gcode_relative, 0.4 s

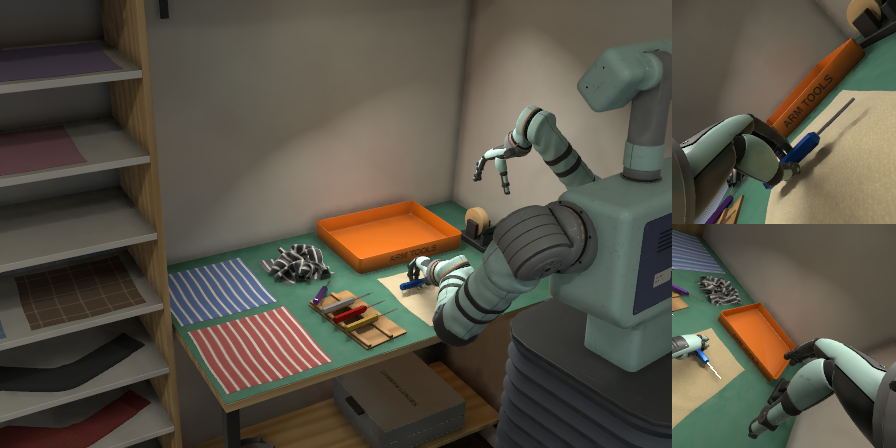R 504 -169 289, 0 0 -100, 100 0 0, 81, tips 13 -10 103, 18 89 104, 3 90 105. L 577 -16 27, 45 -6 -89, -88 12 -45, 11, tips 12 -27 104, 17 -50 105, 3 -51 105. Base. Camera -649 1158 1013, 72 -53 -44, -59 -81 2

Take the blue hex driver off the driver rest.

T2 G91 G1 X0.0 Y0.0 Z-4.4 A0.0 B0.0 C0.0 S0.0
